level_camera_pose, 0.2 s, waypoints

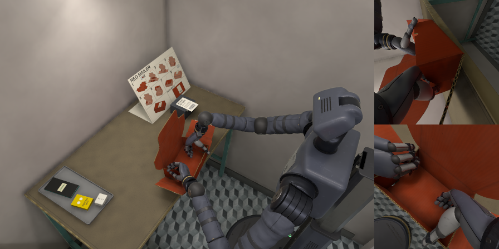R 78 1159 879, 35 89 -30, -90 40 14, 85, tips 16 -18 121, 21 81 126, 4 83 125, -13 83 122, -27 86 109. L -54 1148 754, -81 49 31, -33 4 -94, 0, tips 14 -50 121, 20 -60 127, 3 -60 127, -12 -43 118, -28 -52 109. Base. Camera 2019, 2 73 69, 100 -2 0
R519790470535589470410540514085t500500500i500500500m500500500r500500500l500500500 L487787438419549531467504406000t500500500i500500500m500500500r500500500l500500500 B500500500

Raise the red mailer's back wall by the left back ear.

R521787469539589477409541502070t499519505i500504500m500505500r500501500l500499500 L485795437420554527468500405000t507469479i499528488m502517492r499494504
